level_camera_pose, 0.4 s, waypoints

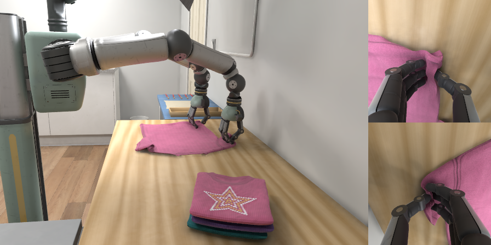R 204 379 1126, -2 100 0, -98 -1 -19, 1, tips 0 -6 142, 23 2 143, 0 12 146, -23 3 144. L 81 379 1350, -3 100 0, 98 3 21, 13, tips 0 16 145, 23 -18 146, 0 -15 147, -23 -14 147. Base. Camera 398, 1 27 96, 100 -3 0
R551595531498600500402499481001t500500500i500500500m500500500r500500500 L520595587497600500598503521013t500500500i500500500m500500500r500500500 B500500500

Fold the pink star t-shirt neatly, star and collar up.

R551596531498600500402498481000t500511495i500499500m500489497r500499499 L520596587497600500598503521000t500493500i500506501m500507500r500507500
